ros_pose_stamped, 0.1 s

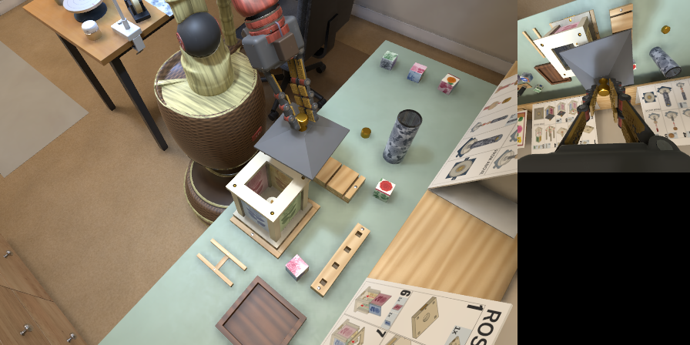R 498 -198 318, 45 -12 -89, 29 96 1, 24. Camera 723 -582 848, -35 38 -86, 82 57 -9
pose: {position: {x: 0.4980, y: -0.1977, z: 0.3176}, orientation: {x: 0.142, y: 0.961, z: -0.027, w: 0.236}}
gripper: {position: 0.0242}

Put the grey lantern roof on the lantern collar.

pose: {position: {x: 0.4835, y: -0.2489, z: 0.3055}, orientation: {x: 0.157, y: 0.959, z: -0.037, w: 0.232}}
gripper: {position: 0.0145}
